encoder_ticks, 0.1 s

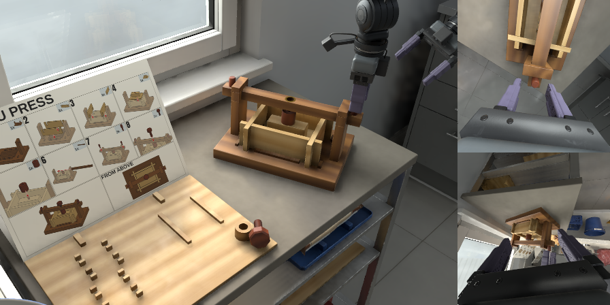R joints -15 46 -12 97 -60 3 -19, 309 -234 199, 14 74 -66, -95 -9 -30, 94. L joints 67 6 -119 105 -65 -30 47, 240 8 200, 0 -1 -100, 63 -78 1, 52. Torso joints 696. Base. Camera -453 725 756, 70 -38 -60, -47 -88 2
1883,2575,1911,3156,1365,2081,1832,94,2811,2118,699,3247,1305,1703,2585,52,696,0,0,2048

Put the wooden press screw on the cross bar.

1882,2575,1912,3156,1365,2080,1832,94,2832,2168,706,3337,1300,1672,2667,52,696,0,0,2048
